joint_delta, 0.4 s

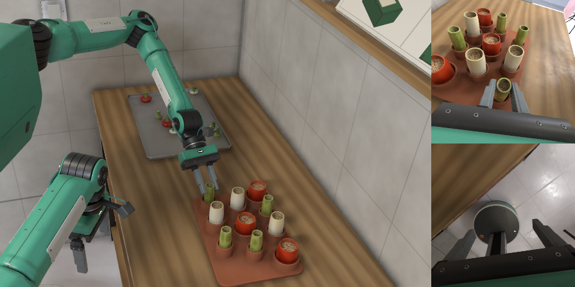R joints 71 45 -80 134 -102 97 -93, 396 -150 1040, 0 0 -100, 0 -100 0, 110. L joints 72 64 -105 108 -100 12 -11, 580 231 934, 47 -62 -62, -79 -61 1, 28. Torso joints 741. Base. Camera 767 -844 1854, -13 81 -57, 98 19 5

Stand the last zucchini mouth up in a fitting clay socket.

R498500498499497499499500 L500497496497501497499519 T502 B500500500
